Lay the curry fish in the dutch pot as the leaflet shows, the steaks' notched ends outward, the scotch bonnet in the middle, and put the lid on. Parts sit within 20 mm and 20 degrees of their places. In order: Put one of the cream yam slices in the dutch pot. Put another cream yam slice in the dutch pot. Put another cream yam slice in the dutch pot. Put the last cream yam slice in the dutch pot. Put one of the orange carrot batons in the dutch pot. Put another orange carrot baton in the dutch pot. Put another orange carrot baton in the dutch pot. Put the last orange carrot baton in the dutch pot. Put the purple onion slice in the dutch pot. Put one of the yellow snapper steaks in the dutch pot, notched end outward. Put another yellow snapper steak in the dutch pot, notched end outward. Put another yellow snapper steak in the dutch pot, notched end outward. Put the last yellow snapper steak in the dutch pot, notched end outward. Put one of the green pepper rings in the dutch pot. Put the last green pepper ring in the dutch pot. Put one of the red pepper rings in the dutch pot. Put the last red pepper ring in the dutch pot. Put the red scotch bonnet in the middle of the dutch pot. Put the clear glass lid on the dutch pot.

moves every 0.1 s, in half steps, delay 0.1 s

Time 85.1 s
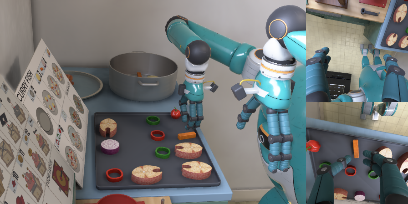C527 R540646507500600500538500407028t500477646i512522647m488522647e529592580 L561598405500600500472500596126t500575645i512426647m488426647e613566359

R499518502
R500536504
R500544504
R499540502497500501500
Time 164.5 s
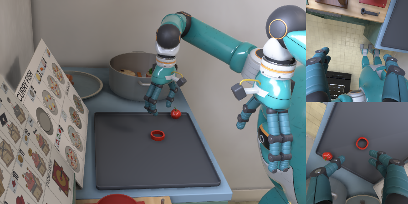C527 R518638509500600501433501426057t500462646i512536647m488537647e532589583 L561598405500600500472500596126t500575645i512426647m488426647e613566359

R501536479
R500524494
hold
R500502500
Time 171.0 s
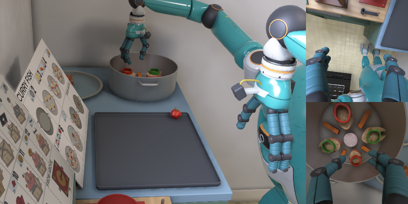C527 R492630599499600501426500432055t500464646i512535647m488536647e564585610 L561598405500600500472500596126t500575645i512426647m488426647e613565359

R565488401498516499500
R566496399498516499500
R567498397498516499500
R566500399498516499500
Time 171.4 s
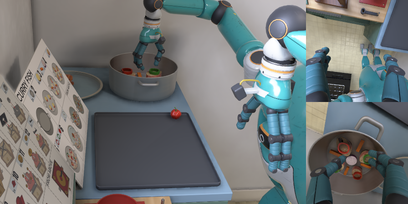C527 R507627578499600501419500441055t500464646i512535647m488536647e572581612 L561598405500600500472500596126t500575645i512426647m488426647e613565359

R564504398498516499500
R564510398498516499500
R564518398496516499500
R563532402496514499500
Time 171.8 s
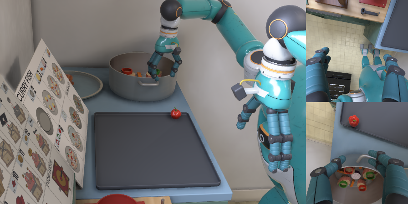C527 R522629556499600501413500451055t500464646i512535647m488536647e571581612 L561598405500600500472500596126t500575645i512426647m488426647e613565359

R558546409498510499500
R542556435498508499500
R525558462
R511546483
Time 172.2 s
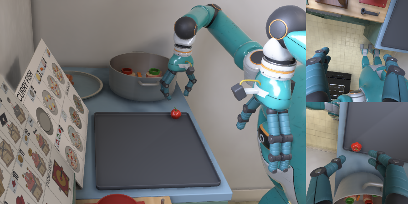C527 R533639540499600501409500458055t500464646i512535647m488536647e562585609 L561598405500600500472500596126t500575645i512426647m488426647e613565359

R505530493
R501514498
R500506500
hold
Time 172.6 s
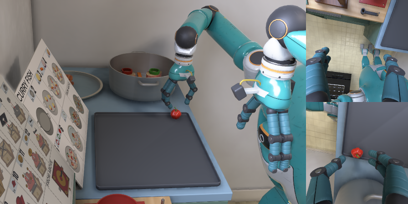C527 R534645539500600500409500458055t500464646i512535647m488536647e560587608 L561598405500600500472500596126t500575645i512426647m488426647e613565359

hold
R499508502500510500500t500503500i500497500m500497500
R499518504500518500500t500504499m500497499
R499528504501518498500t500502500i500498500m500497500
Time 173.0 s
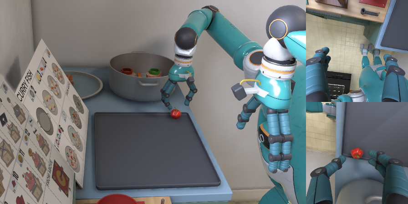C527 R533646539500600500407500463053t500465646i512534647m488535647e560587609 L561598405500600500472500596126t500575645i512426647m488426647e614565359

R499534502500514500500t500503500i500497500m500497500
R498532499t500500501i500499500m500499500
R500526500500502500500
R500520500t500499500i500501500
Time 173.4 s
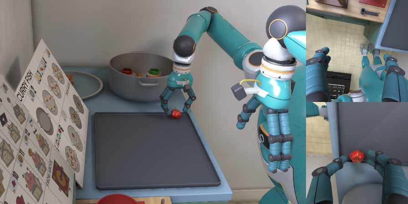C527 R533653539500600500404500470048t500467646i512532647m488532647e559588609 L561598405500600500472500596126t500575645i512426647m488426647e613565359

R500514500
R500508500
hold
hold
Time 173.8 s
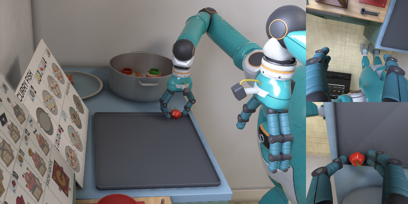C527 R533656539501600500404500471049t500466646i512532647m488532647e559589609 L561598405500600500472500596126t500575645i512426647m488426647e614565359

hold
Rt500509500i500491500m500492500
Rt500512500i500488500m500488500
Rt500512500i500488500m500489500
Rt500504499i500497499m500497499
Ri500500499m500498499
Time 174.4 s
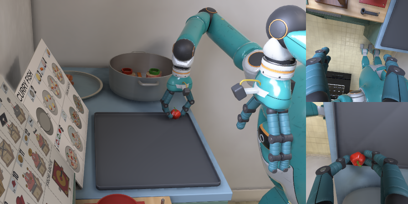C527 R533655539500600500404500471031t500475646i512522647m488524647e559589609 L561598405500600500472500596126t500575645i512426647m488426647e613565359

Rm500497499
Rt500504499i500498500m500495499
hold
hold
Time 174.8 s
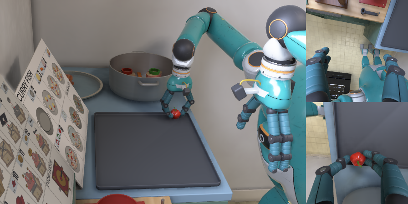C527 R533655539500600500404500471031t500475645i512522646m488525647e559589609 L561598405500600500472500596126t500575645i512426647m488426647e613565359

hold
R500476500
R499448504
R489418517
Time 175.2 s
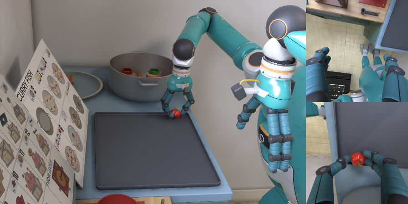C527 R533654539500600500404500471030t500476645i512522646m488525647e559588609 L561598405500600500472500596126t500575645i512426647m488426647e613565359

R480398535
R468406561
R458428582500502500500
R450450599
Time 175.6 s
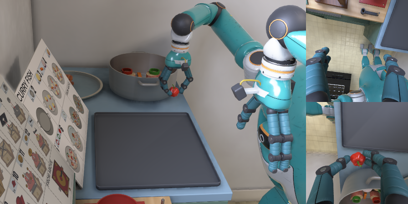C527 R529634547500600500404500470030t500476645i512522646m488525647e567582611 L561598405500600500472500596126t500575645i512426647m488426647e614565359

R444468607501502498500
R443486611
R443498611e511502504
R441508610e501506503
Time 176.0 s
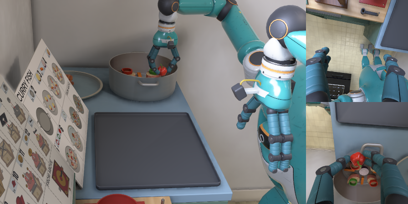C527 R517626569501600499404500472030t500476645i512522646m488525647e577578612 L561598405500600500472500596126t500575645i512426647m488426647e614565359

R443522607502502501500
R450546599
R455566584
R470578557
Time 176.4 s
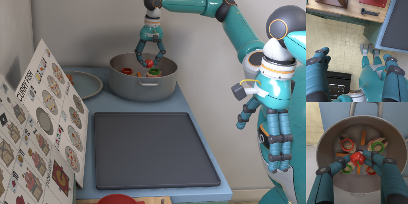C527 R505631592500600499404500473030t500476645i512522646m488525647e576579613 L561598405500600500472500596126t500575645i512426647m488426647e613566359

R485576529504500501500
R495560509
R498544499
R501528498
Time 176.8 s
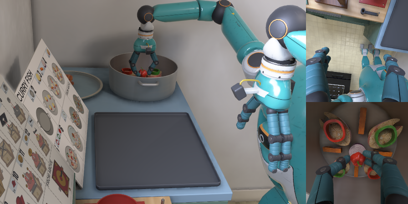C527 R500646600500600500404500473030t500476645i512522646m488525647e573581612 L561598405500600500472500596126t500575645i512426647m488426647e613566359

R500516500
R500508500
hold
hold
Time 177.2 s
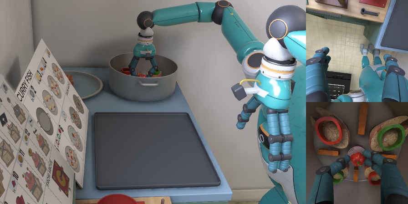C527 R500650600500600500404500473030t500476645i512522646m488525647e573581612 L561598405500600500472500596126t500575645i512426647m488426647e613565359

hold
Rt500502500m500498500
R500498500t500499500i500499500m500499500
R500496500t500498500i500502500m500502500
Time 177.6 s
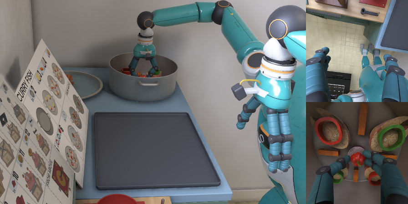C527 R500650600500600500404500473031t500475646i512522646m488525647e573581612 L561598405500600500472500596126t500575645i512426647m488426647e613565359

R500492500t500497500i500503500m500503500
R500478500t500497500i500505500m500504500
R500458500500496500500t500493500i500509500m500508500
R500430500498480499500t500491500i500511500m500508500
